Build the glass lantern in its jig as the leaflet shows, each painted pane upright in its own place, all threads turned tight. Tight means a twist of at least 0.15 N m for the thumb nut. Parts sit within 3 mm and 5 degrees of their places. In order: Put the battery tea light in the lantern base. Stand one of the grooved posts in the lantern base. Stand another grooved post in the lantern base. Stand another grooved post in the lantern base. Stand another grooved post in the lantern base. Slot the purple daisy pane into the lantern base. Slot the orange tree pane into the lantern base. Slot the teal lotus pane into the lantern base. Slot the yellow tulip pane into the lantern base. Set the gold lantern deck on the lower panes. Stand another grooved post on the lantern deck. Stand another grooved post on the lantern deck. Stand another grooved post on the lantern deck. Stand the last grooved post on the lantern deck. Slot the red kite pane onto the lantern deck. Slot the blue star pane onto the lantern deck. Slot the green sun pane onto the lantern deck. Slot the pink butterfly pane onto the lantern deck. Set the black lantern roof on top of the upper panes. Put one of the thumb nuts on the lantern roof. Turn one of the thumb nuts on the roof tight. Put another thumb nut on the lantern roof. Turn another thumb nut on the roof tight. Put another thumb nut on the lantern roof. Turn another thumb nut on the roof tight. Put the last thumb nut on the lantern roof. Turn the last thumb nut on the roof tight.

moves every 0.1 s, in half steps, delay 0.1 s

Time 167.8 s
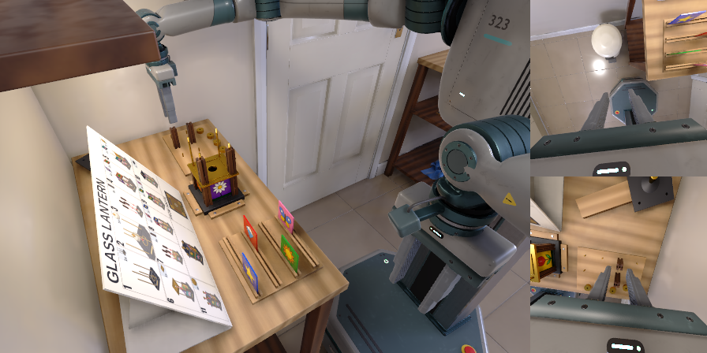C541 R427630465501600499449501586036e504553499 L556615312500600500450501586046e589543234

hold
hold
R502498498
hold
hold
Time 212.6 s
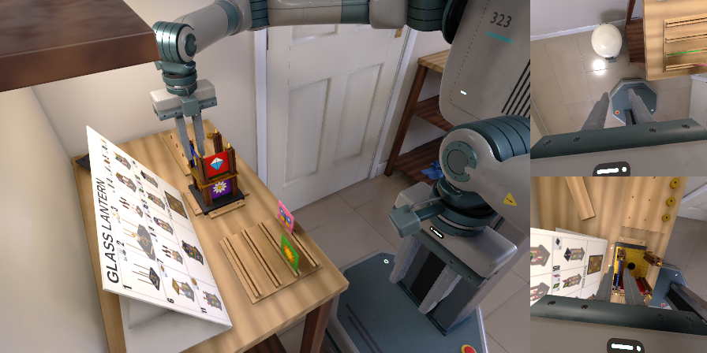C541 R457618405500600500586500551022e494553482 L556615312500600500450500586046e589543235

R509432493500490502500
R517430487500480500500
R524448480500468500500
R528472474500460500500
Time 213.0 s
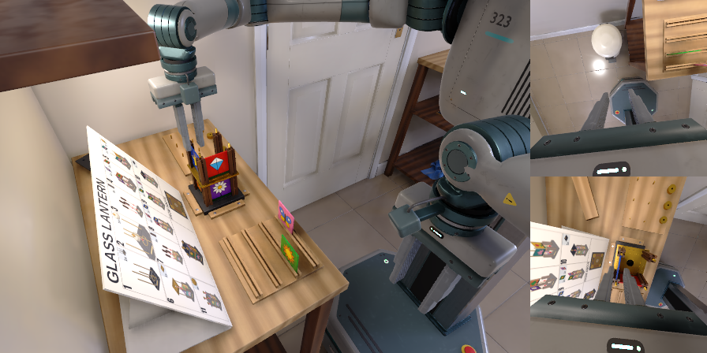C541 R458608404500600500583501556022e493549481 L556615312500600500450501586046e589543235

R532490473500454500500
R532496473500452500500
R532496473500452500500
R533498471500452500500
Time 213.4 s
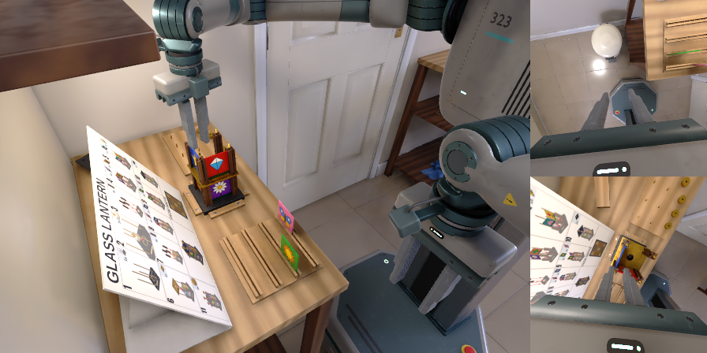C541 R463606399499600500565501576022e492549479 L556615312500600500450500586046e589543235

R533498471500452500500
R533498471500452500500e490496477
R533498471500452500500
R532498473500452500500
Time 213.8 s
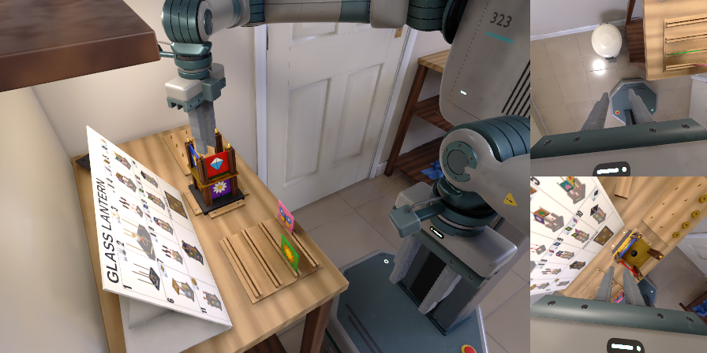C541 R468606395500600500541500591022e491549476 L556615312500600500450500586046e589543235

R534498473500452500500
R532500473500452500500
R533504471500452500500
R533506471500452500500
